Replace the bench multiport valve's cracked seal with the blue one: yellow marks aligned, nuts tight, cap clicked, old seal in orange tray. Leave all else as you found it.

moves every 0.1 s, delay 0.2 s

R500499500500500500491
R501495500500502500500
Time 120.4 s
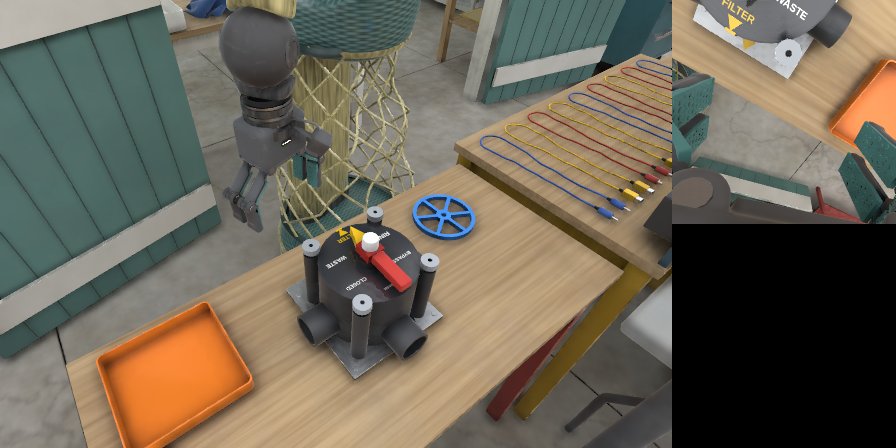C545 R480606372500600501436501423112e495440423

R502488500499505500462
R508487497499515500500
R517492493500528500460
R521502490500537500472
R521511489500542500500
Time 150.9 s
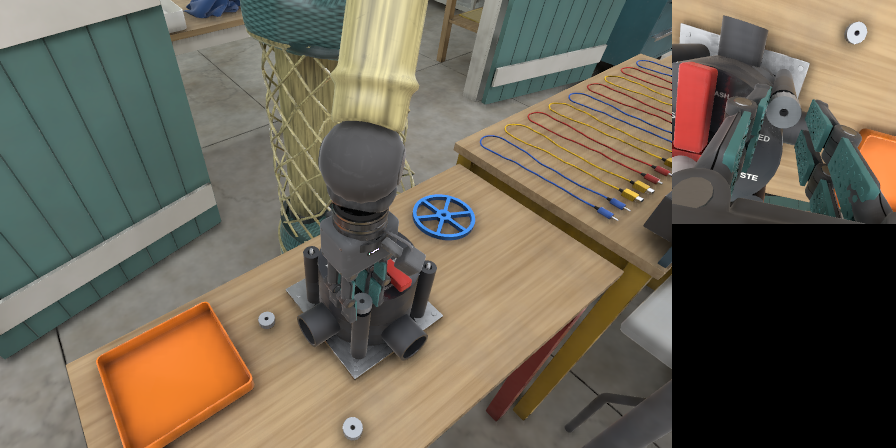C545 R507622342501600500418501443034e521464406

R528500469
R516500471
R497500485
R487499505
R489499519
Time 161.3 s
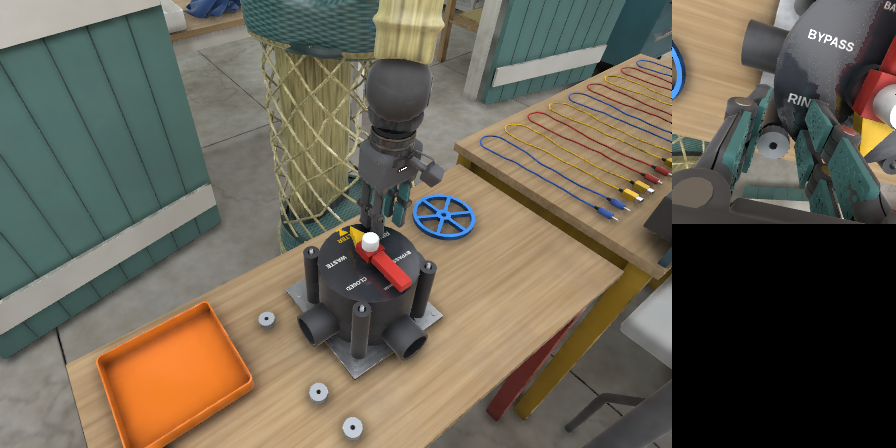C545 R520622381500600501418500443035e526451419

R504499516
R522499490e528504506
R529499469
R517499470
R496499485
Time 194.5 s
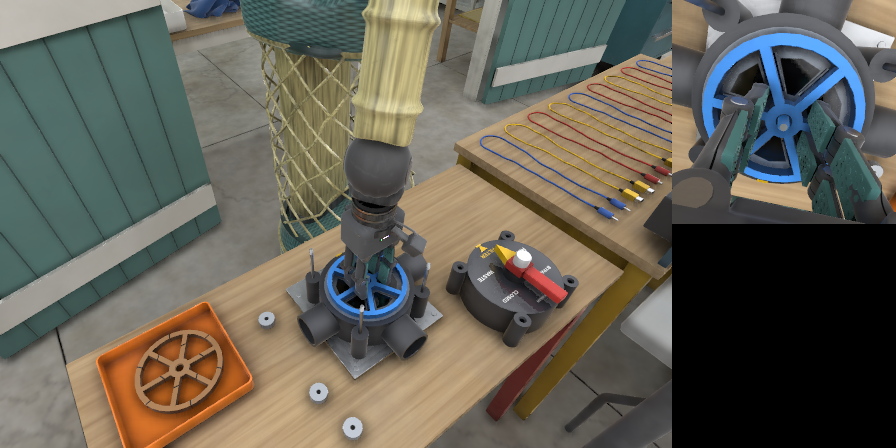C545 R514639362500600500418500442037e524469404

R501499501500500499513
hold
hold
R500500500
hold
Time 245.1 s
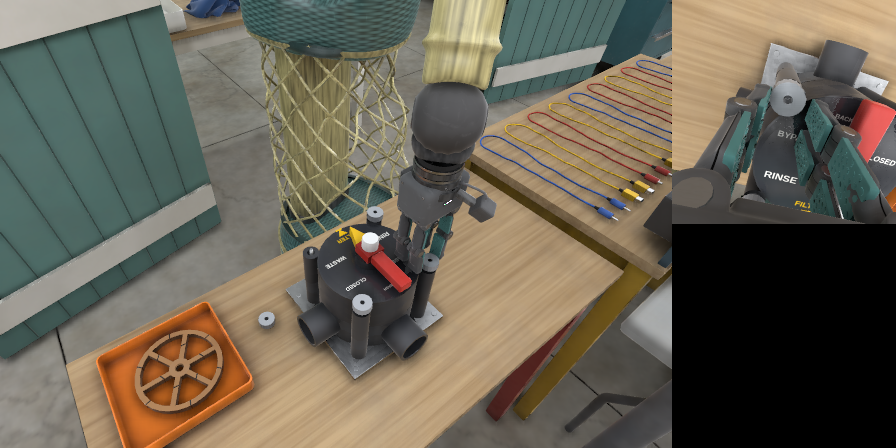C545 R533622362500600500419500442034e541459419

R510500505
R491499516
R485499517500501500483
R490499510
R498500502500500500500
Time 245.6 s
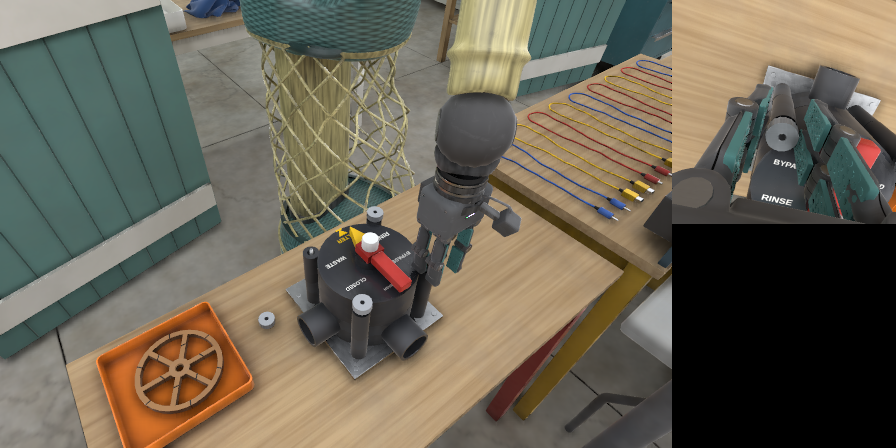C545 R539623356500600500419500442033e547462420

hold
R500500501500504500500
R500500501500523500500
R500500501500540500500e529510511
R501500502500532500500
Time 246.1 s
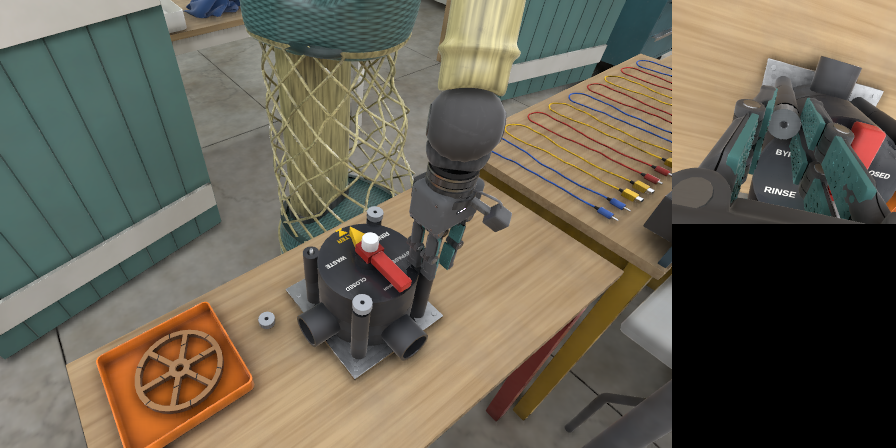C545 R537622358500600500415500447025e545461420

hold
hold
R500500501500501500490
R500500501500503500500
R501500501500513500500
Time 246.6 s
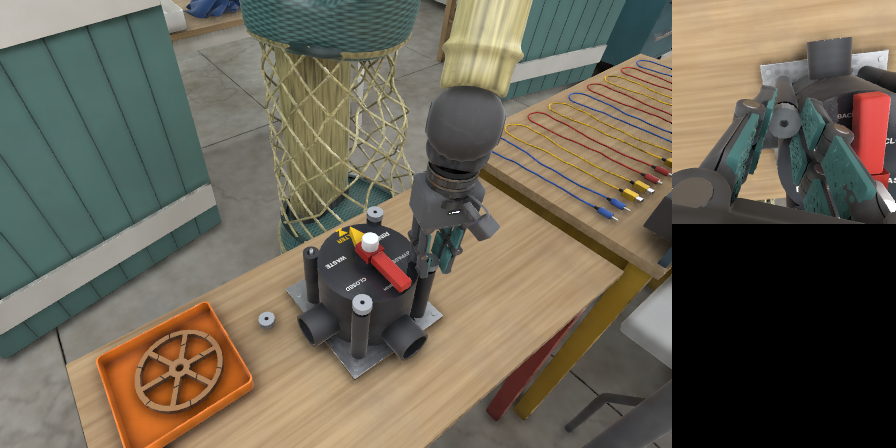C545 R537622359500600500402500479025e553464423

R501500501500522500500
R501500501500518500500
hold
hold
R500499501500500500500
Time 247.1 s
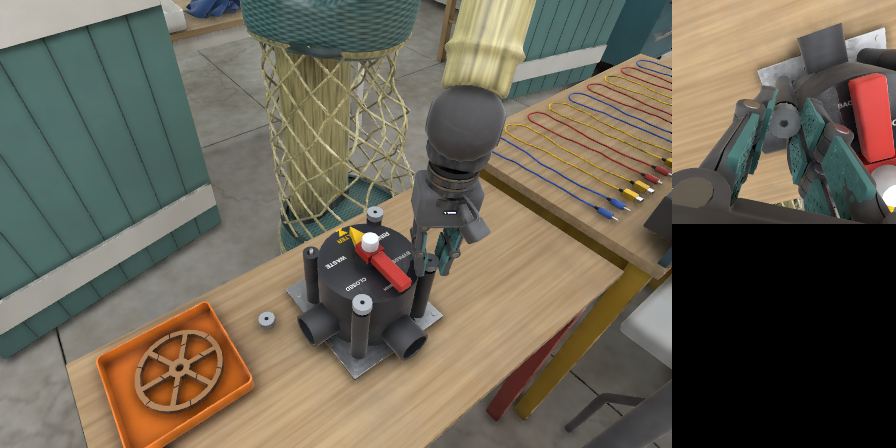C545 R537622359500600500400500500024e556465424

hold
hold
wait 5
R500499501500500500520
hold
hold
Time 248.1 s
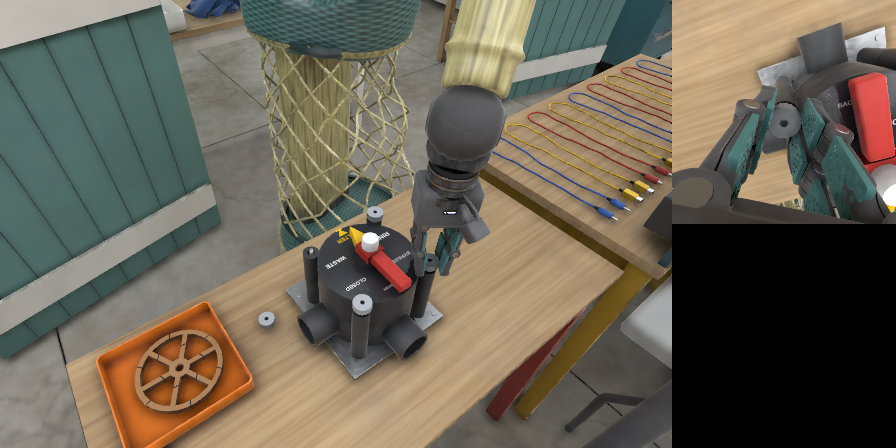C545 R537622359500600500400500500024e556465424

hold
hold
R500493500500502500500
R501483500500503500500
R498472501500500500500
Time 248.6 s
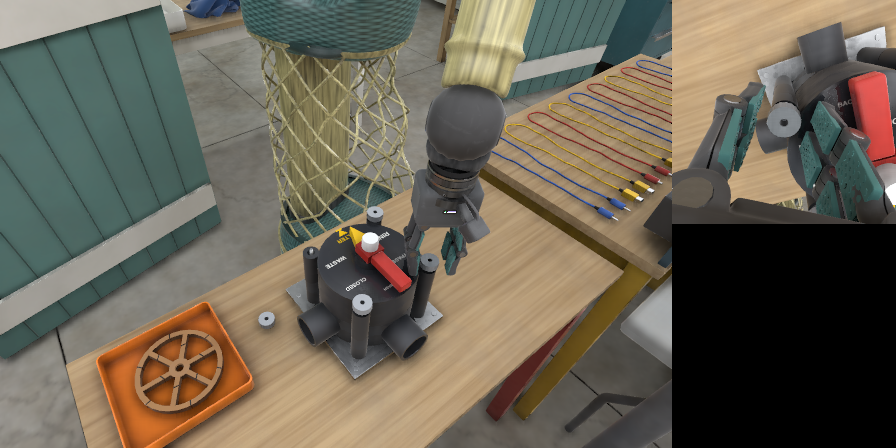C545 R537622359500600500400500500045e556465424

R493464501500497500500
R479466499500494500500
R462474498501490500500e473480500
R450486496501487500500
R445497495500485500500
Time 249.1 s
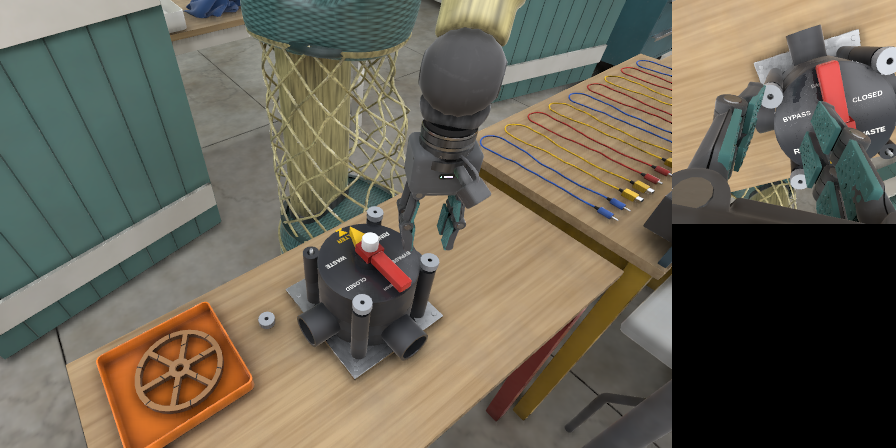C545 R531607358500600499400500495045e553456430

R444505496500484500500
R445510497500483501500
R448517497500483501500
R449523497500482501500e451509473
R452528497500482501500e451514473
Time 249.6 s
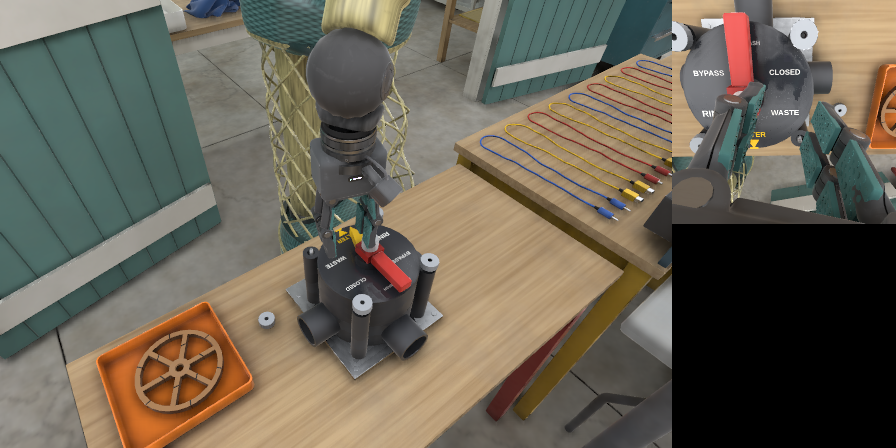C545 R502608356500600500406500466045e527450421

R456533497500482501500e451519473
R461539498499483500500e453525473
R467544498499484500500e457530473
R475548499500485501500
R483550499500487501500
